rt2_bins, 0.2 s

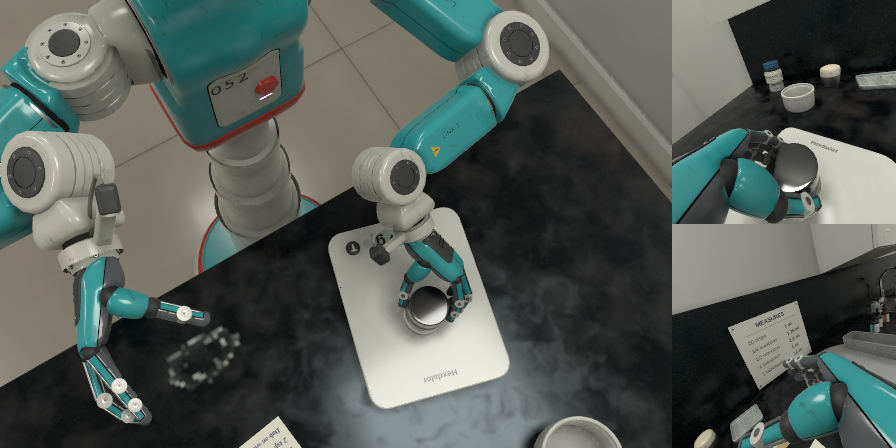R 371 -196 1247, 83 48 -29, 51 -86 3, 63, tips 10 -8 81, 14 69 82, 3 70 83, -8 70 80, -19 69 68. L 398 48 978, 42 -45 -79, -74 -68 0, 43, tips 11 -3 82, 14 -57 83, 2 -57 83, -8 -53 80, -19 -51 72. Camera 495 -138 1743, -29 18 -94, 52 85 0

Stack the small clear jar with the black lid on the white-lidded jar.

0 128 128 128 128 128 128 0 128 128 128 128 128 128 128 128 128 128 128 128 128 128 128 125 131 135 128 128 128 3 127 135 128 128 120 128 128 120 128 128 117 128 128 118 126
